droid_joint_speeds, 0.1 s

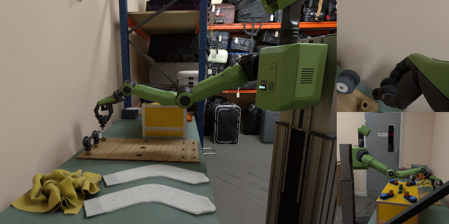R joints 56 24 48 -55 6, 744 -469 138, 18 -24 -96, 89 -36 26, 30, tips 15 23 124, 24 68 125, 7 68 125, -10 44 55. Torso joints 674. Base. Camera 725 654 391, -29 -94 -20, -96 29 0

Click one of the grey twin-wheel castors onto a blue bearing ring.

[0.14, -0.05, 0.45, -0.62, -0.04, 0.84, 0.000, 0.000, 0.000, 0.000, 0.000, 0.000, 0.000, 0.000, 0.000, 0.000, 0.000, 0.000, 0.000, 0.000, 0.000, 0.00]
